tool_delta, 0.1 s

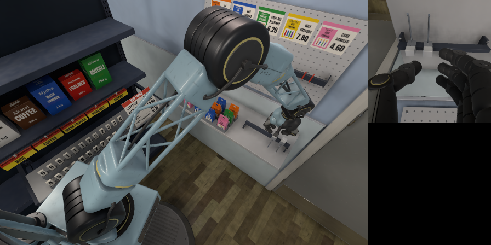R 455 716 514, 22 94 25, -74 -1 68, 30, tips 0 -27 176, 30 25 178, 0 26 178, -30 25 178. Base. Camera 835, -3 78 62, 100 4 0

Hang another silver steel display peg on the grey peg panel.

R503501508500500500501t500500500i500500500m500500500r500500500
